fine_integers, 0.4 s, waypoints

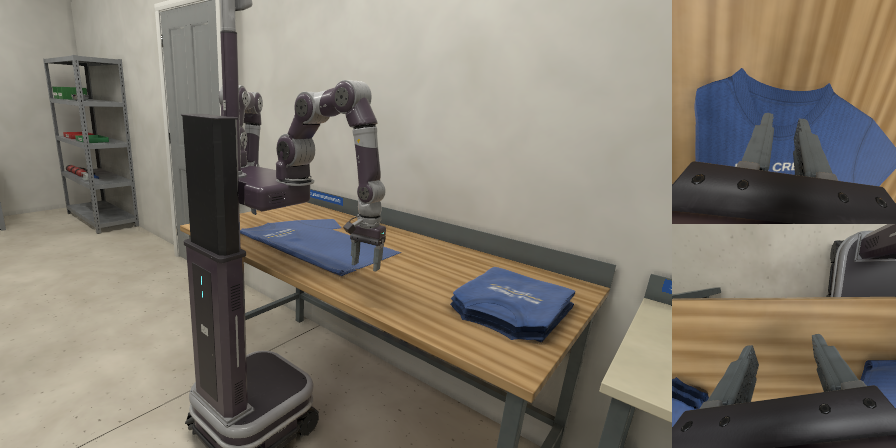R 55 -516 141, 0 1 -100, -17 99 1, 64. L 270 311 98, 25 14 -96, 97 -2 25, 27. Base. Camera -875 -1224 617, 71 64 -29, 68 -73 4
5523,-51629,14072,2630,-31296,-142,6411,27043,31116,9805,21511,21432,4304,2681,0,0,0

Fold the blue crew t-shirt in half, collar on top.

18531,-44999,13915,8632,-30191,-69,6411,32932,30918,9603,21724,21626,2665,6381,-12,-1,0
